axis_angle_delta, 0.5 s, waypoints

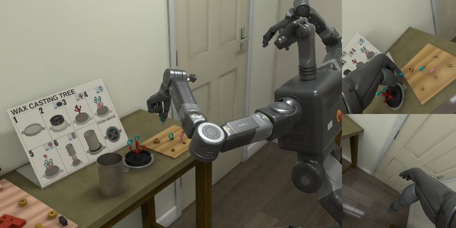R 345 -366 281, 0 0 -100, 100 0 0, 96, tips 15 -12 123, 21 106 124, 4 106 125, -13 107 122, -28 104 102. L 483 349 135, 1 0 -100, -98 22 -1, 0, tips 15 -39 125, 16 -52 126, 6 -44 70, -10 -40 63, -21 -39 57. Base. Camera -438 1416 787, 58 -70 -41, -78 -62 -4

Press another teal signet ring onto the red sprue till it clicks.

right position: 0.0 0.0 0.0
left position: 0.0 11.9 -0.3; rotation: 0.05 -0.01 1.00 10.9; thumb: 0.0 -0.3 -0.1; index: 0.0 0.4 -0.1; middle: 0.0 0.0 0.0; ring: 0.0 0.0 0.0; little: 0.0 0.0 0.0
